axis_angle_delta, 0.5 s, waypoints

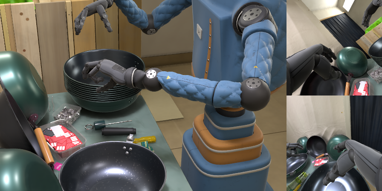R 550 -128 308, 6 76 -64, 99 4 15, 96, tips 17 -13 122, 29 106 124, 6 107 125, -18 107 121. L 615 206 264, 60 -40 -69, -52 46 -72, 44, tips 17 -16 124, 26 -77 125, 6 -77 124, -13 -40 66. Camera 828 1543 1008, -24 -83 -51, -96 27 1

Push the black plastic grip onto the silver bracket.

right position: 0.0 0.0 0.0; rotation: 0.81 -0.51 0.29 0.1
left position: -4.5 -5.6 -9.1; rotation: 0.70 -0.13 -0.70 34.3; gripper: 4.4; thumb: 0.0 0.1 0.0; index: 0.0 0.0 0.0; middle: 0.0 0.0 0.0; ring: 0.0 0.0 -0.1
